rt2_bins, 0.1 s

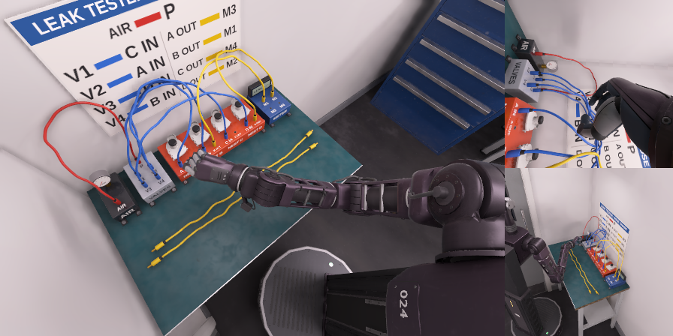R 522 -267 1005, 62 -63 -47, 78 42 46, 10, tips 15 23 91, 14 56 91, 6 36 62, -8 34 55, -18 33 51. Base. Camera 353 -13 1525, 5 -45 -89, -98 -19 4

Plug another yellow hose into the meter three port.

0 104 104 104 131 144 112 222 128 128 128 128 128 128 128 128 128 128 128 128 128 128 128 128 128 128
